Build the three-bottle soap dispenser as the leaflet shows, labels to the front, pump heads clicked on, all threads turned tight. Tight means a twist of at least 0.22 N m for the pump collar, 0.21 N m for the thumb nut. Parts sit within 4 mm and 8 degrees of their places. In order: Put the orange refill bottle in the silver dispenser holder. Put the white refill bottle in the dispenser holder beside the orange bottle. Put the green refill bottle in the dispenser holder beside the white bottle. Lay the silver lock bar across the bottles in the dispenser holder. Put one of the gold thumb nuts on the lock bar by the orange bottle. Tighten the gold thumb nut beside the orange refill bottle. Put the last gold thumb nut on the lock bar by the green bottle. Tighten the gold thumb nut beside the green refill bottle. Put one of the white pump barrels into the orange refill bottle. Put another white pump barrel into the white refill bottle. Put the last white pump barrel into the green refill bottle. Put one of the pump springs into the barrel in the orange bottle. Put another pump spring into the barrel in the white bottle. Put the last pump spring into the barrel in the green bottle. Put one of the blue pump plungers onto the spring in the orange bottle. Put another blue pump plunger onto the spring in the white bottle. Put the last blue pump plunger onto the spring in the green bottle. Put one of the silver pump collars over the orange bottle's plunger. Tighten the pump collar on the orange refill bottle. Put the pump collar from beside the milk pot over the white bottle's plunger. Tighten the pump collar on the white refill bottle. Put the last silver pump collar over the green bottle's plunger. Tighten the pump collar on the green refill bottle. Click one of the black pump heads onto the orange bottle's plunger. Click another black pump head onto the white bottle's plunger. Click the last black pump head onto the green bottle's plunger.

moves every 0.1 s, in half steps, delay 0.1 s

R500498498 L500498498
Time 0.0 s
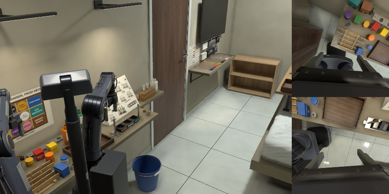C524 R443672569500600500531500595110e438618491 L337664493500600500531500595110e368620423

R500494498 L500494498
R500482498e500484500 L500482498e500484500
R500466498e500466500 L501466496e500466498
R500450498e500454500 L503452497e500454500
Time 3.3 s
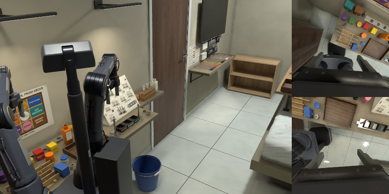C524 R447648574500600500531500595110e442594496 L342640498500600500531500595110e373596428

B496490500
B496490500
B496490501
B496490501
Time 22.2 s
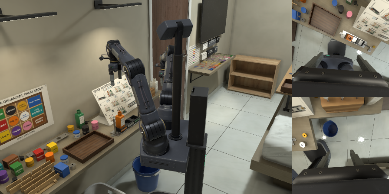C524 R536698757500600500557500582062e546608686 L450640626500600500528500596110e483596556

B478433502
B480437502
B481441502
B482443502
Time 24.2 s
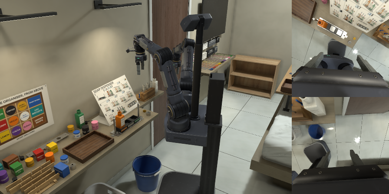C524 R564698815500600500555501584065e581609744 L485643675500600500520500598110e522595607

R379512511502498500500 L463552388500466500500
R377514512 L463554386500466500500
R379514512500498500500 L465554386500466500460
R385512512500498500500 L465552386500464500472
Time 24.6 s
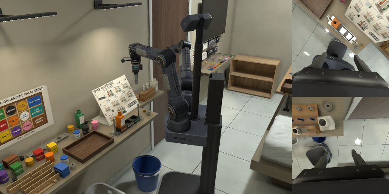C524 R540701817500600500554500584072e573615751 L478653653500600500497500600083e525594591

R394510510 L463552386500464500500
R417508506502498500500 L462554383500464500500
R448504503 L463554386500464502500
R477500501 L463554386498464502500
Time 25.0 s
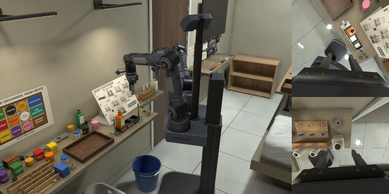C524 R518704820500600500553500585072e562623758 L470665630501600501472499596055e529595579

R494498499 L465552388498466500500
L462554385500466500500
L463554388500466500500
L463554388500464502500
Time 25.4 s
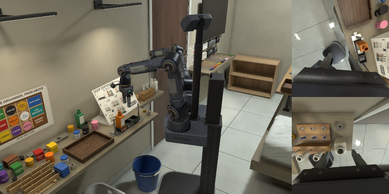C524 R515704820500600500553500585072e560624759 L462676607501600500449500586055e530595575

L463554390500464502500
L463554386500464500500
L463552388500466500500
L464550392498468502500
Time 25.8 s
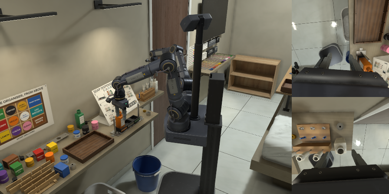C524 R515704820500600500553500585072e560624759 L454688584501600501429500570055e525596576

L468546401498470502500
L479534428500478502500
L486522452500484500500
L493510476
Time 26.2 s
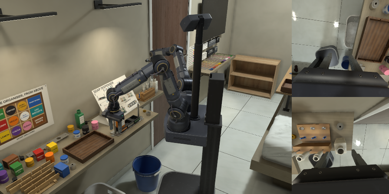C524 R515704820500600500553500585072e560624759 L448697565500600500416500554055e514599578

hold
L500498498500500502500
hold
hold
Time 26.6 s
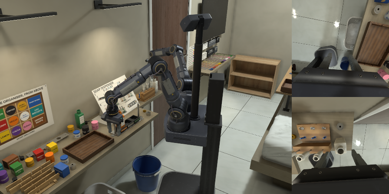C524 R515704820500600500553500585072e560624759 L447698562500600500414500551055e512600578

hold
hold
L504498499
hold
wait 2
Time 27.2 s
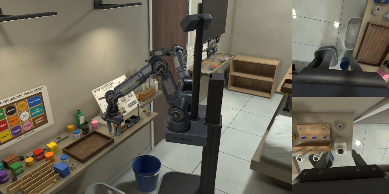C524 R515704820500600500553500585072e560624759 L447698562500600500414500551055e513600578

R502516498e505510507
R502534498500498500500 Le496500507
R502554498
R500558498
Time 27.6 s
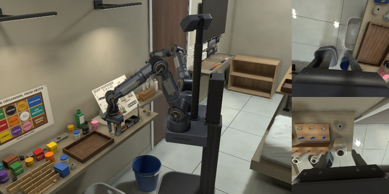C524 R515709820500600500552500585072e561626760 L447698562500600500414500551055e513600578

R502558498500498500500
R504544499500498502460
R504526499500498502460
R502506498500500500460
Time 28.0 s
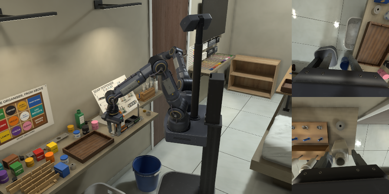C524 R516720820500600500551500586072e560630763 L447698562500600500414500551055e513600579

R500496498500500500460
R500498498500500500460
R500498498500500500490
R500494498502500500490
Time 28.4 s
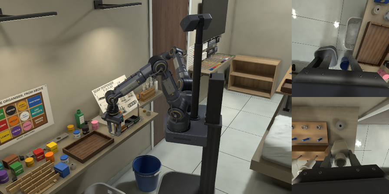C524 R515720820500600499551500586049e560630763 L447698562500600500414500551055e513600579

R502478498502500500490
R502456498
R500428498
R500410498
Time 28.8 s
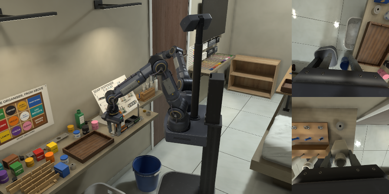C524 R515715820500600500551500586049e560628762 L447698562500600500414500551055e513600579

R502400498
R502398498
R501400496
R501402496
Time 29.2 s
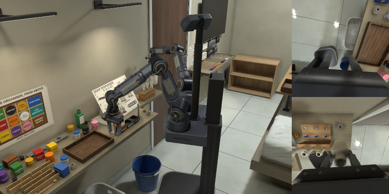C524 R515695820500600500551500586049e561623758 L447698562500600500414500551055e513600579

R499400494
R496406483
R484430450
R472452414500502500500e518456457
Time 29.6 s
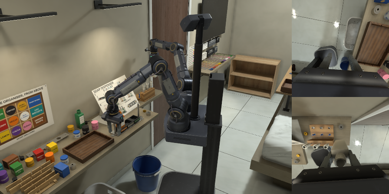C524 R514676818500600500551500586049e560619754 L447698562500600500414500551055e513600579

R461478387e523452450
R456490374498502500500
R453498369
R453500369498502500500
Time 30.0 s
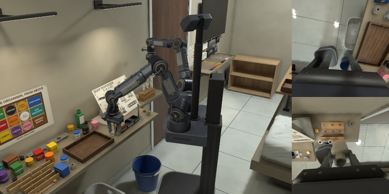C524 R506672794500600500552500585049e564609744 L447698562500600500414500551055e513600579

R454500371500502500500
R453500369500502502500
R455498369500502502500
R456498372
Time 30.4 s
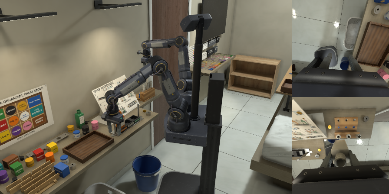C524 R496672768500600501553499585049e567603735 L447698562500600500414500551055e513600579

R453500369498502500500
R453500369
R453500369498502500500
R454500371500504502500e463506502
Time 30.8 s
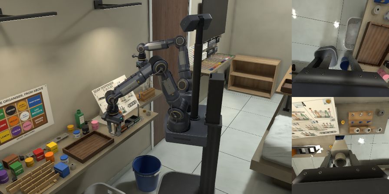C524 R487672742500600500554500584049e564602732 L447698562500600500414500551055e513600579

R455500369e452508504
R454500371
R455500369498502500500 L502500500
R454500371
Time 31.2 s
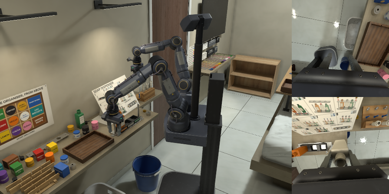C524 R477673715500600500556500583049e555603732 L447698562500600500414500551055e513600579

R455498369
R454498371500502502500
R455500369
R456502374500502502500e415526447
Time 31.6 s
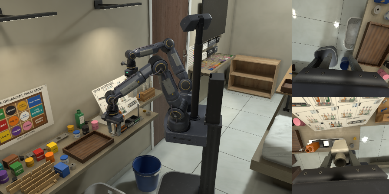C524 R467673688500600500557499582049e538606726 L447698562500600500414500551055e512600579

R455506376
R459516387500502502500
R472542420
R485570456
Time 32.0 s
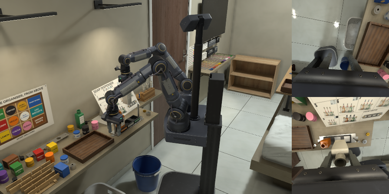C524 R458675664500600501558500581049e522611713 L447698562500600500414500551055e513600579

R495590487
R500594498e472526508
R503598503
R503594503
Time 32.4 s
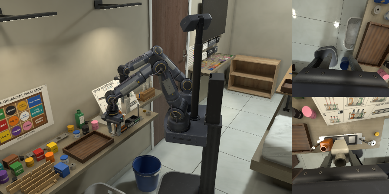C524 R457694660500600500558500581049e515616710 L447698562500600500414500551055e513600579

R503576503
R503554503
R503528503
hold
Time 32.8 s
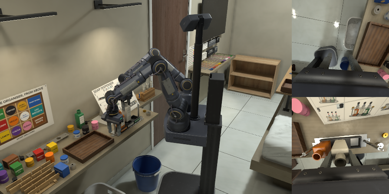C524 R457708660500600500558500581049e510620710 L447698562500600500414500551055e513600579

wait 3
R502498500
R502498502
hold
R503498505
hold
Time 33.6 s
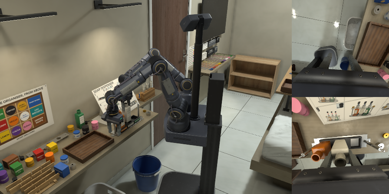C524 R457709660500600500558500581049e510621711 L447698562500600500414500551055e513600579

hold
hold
R504500499
R507504497498502498500
R509508498
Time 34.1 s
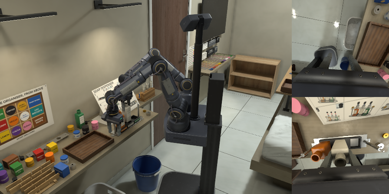C524 R457709661500600500558500581049e510621711 L447698562500600500414500551055e512600579

R506508499
R504510501
R502510500
R502512500
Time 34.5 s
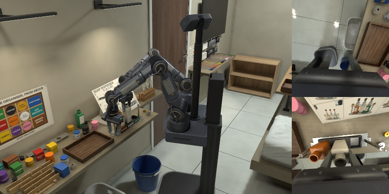C524 R458711660501600500559500581049e510621711 L447698562500600500414500551055e512600579

R504510501
R504510501
R504510501
R502512500
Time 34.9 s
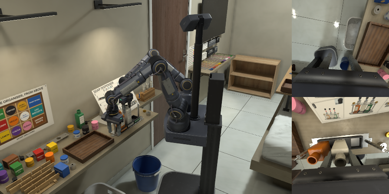C524 R458713660501600500559500581049e509622710 L447698562500600500414500551055e513600579

R502510500
R502510502
R503510503
R503512503
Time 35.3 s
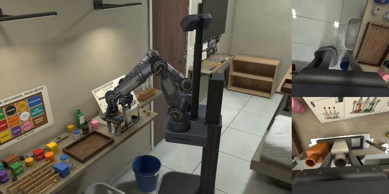C524 R458716660501600500559500581049e508623710 L447698562500600500414500551055e513600579

R502512500
R502510500
hold
hold
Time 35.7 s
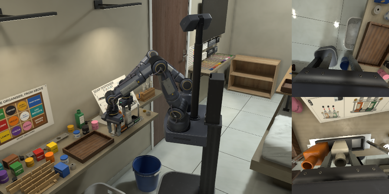C524 R458718660501600500559500581049e507624710 L447698562500600500414500551055e513600579

R502502500500500500513
hold
hold
hold
hold
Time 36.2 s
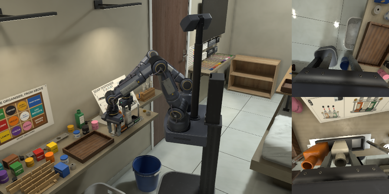C524 R458719660501600500559500581056e507624710 L447698562500600500414500551055e512600579

hold
R504494501
R504476501
R502456500e512490509
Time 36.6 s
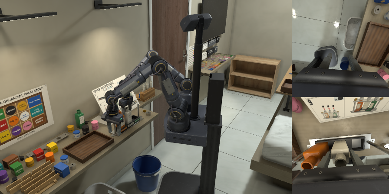C524 R458718660501600500559500581062e507624710 L447698562500600500414500551055e513600579

R502444500
R501444504
R502448502
R502450500
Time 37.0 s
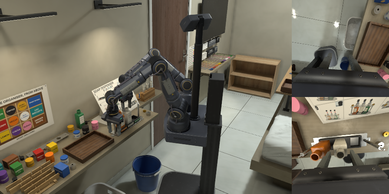C524 R458708660500600500559500581062e510621711 L447698562500600500414500551055e513600579

R504450501
R504454501
R502470500
R502488500
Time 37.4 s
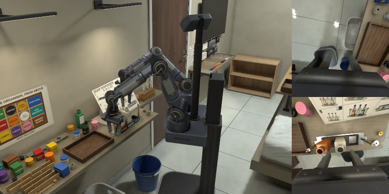C524 R458698660500600500559500581062e513618711 L447698562500600500414500551055e513600579

R502498502
hold
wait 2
B500502497
B501508489
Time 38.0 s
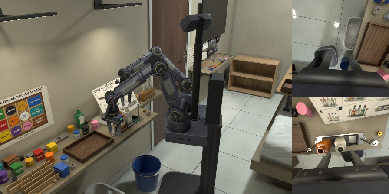C524 R458698660501600500559500581062e514617711 L447698562500600500414500551055e513600579

B502517477
B503527463
B504536452
B506543442
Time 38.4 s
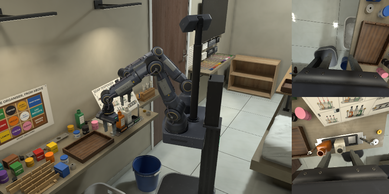C524 R457698662501600500565500576062e516617708 L438698565500600500418500558055e507600577

B508550433
B509555426
B510558421
B510560419
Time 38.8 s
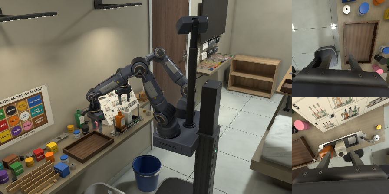C524 R453698665501600500579500562062e520617700 L417698573500600500431500572055e487600572

B510561418
B509560420
B509557423
B508551431
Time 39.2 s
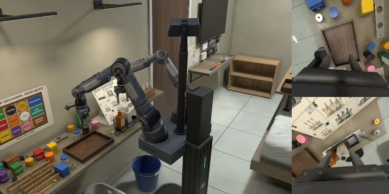C524 R451698669501600500591500542062e524617688 L394699589500600500449500586055e462600572

B507546438
B506538449
B504531458
B503522469
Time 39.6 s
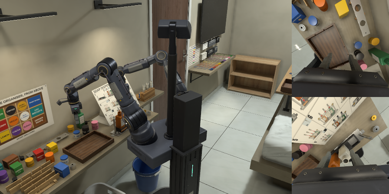C524 R449698673500600499596500526062e525617679 L380698603500600500464500593055e443600575

B501512484
hold
hold
hold
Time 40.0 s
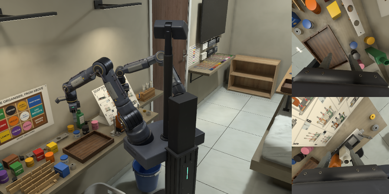C524 R449698674500600499597500522062e525617676 L377698607500600500468500595055e438600577

hold
hold
hold
hold
